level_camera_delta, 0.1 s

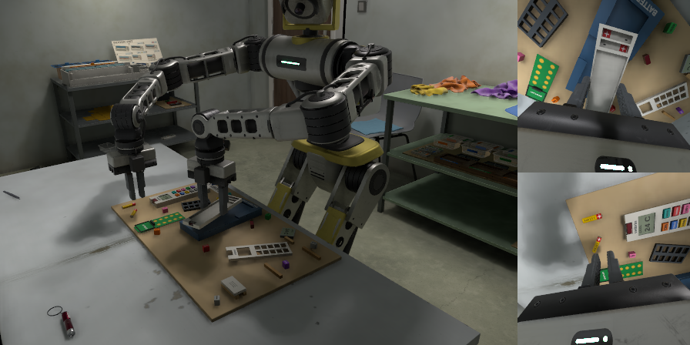R -331 464 1009, 0 100 0, 81 0 58, 14. L -121 465 926, 0 100 0, 84 0 -54, 49. Base. Camera 1250, -1 38 93, 100 2 0

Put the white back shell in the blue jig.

R500500500 L512507530501530499489 B500500500
